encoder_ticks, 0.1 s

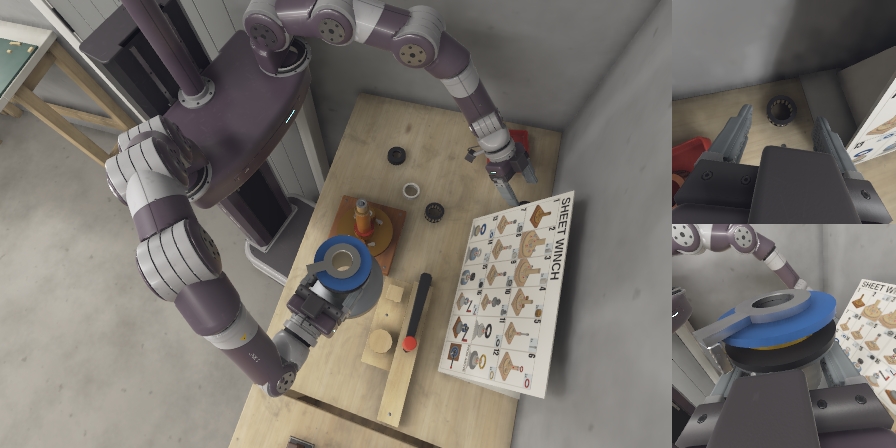R joints 28 53 20 79 -116 -98 24, 465 -175 319, 2 100 -8, 100 -2 1, 74. L joints 14 76 12 58 -63 -19 45, 697 283 94, 69 -12 -71, -16 -99 0, 74. Torso joints 889. Base. Camera 619 -305 1033, -28 26 -92, 84 54 -11
2363,2647,2279,2945,732,934,2325,74,2210,2915,2185,2709,1329,1836,2559,74,889,0,0,2048

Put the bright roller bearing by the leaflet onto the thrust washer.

2364,2644,2280,2948,733,931,2325,65,2210,2912,2189,2709,1334,1835,2554,74,890,0,0,2048
